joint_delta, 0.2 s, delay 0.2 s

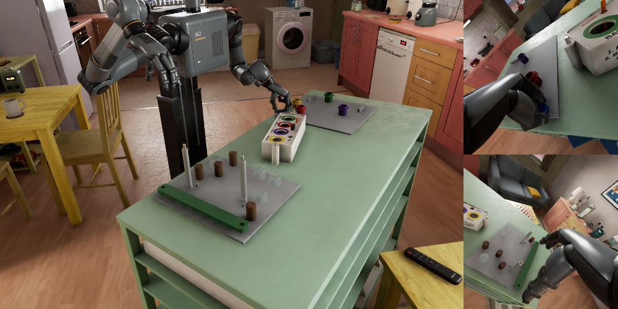R joints -21 66 60 130 85 -97 15, 374 -477 1227, 0 0 -100, 100 0 0, 96, tips 17 -13 122, 29 106 123, 6 107 125, -18 107 121. L joints -19 32 -40 137 -24 -90 72, 367 199 897, 0 1 -100, -87 -50 -1, 20, tips 16 -28 123, 25 -64 125, 6 -65 124, -13 -40 64. Torso joints 722. Base. Camera 1159 -1085 1512, -57 66 -49, 77 63 -5

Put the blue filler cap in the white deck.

R500501499499500501500500 L544486506553523425440485t501491498i500505498m500504498r500500495 B500500500
